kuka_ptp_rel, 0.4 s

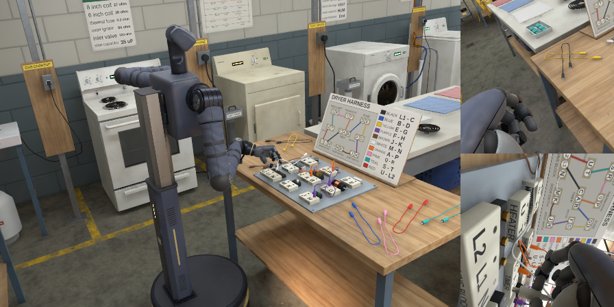R joints -8 21 -43 120 -60 -91 10, 389 -251 72, 16 -87 -47, 99 16 6, 1, tips 17 34 107, 21 55 109, 7 46 62, -10 44 56, -22 42 51. L joints 80 121 -84 123 119 -51 -12, 320 432 271, -6 -33 -94, -99 17 0, 13, tips 17 -27 106, 18 -67 108, 6 -44 74, -10 -40 66, -21 -39 60. Torso joints 816. Base. Camera -594 -1679 865, 42 82 -38, 87 -49 -8

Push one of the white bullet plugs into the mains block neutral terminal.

R: PTP_REL {A1 -0.29, A2 0.39, A3 -0.26, A4 -0.35, A5 -0.53, A6 0.49, A7 0.60}
R: GRIP(0.1)
R: SET_thumb({thumb_x 0.2, thumb_y -1.5, thumb_z 1.2})
R: SET_index({index_x 0.0, index_y 1.7, index_z 1.9})
L: PTP_REL {A1 -0.02, A2 0.01, A3 0.05, A4 0.07, A5 -0.05, A6 0.01, A7 0.08}
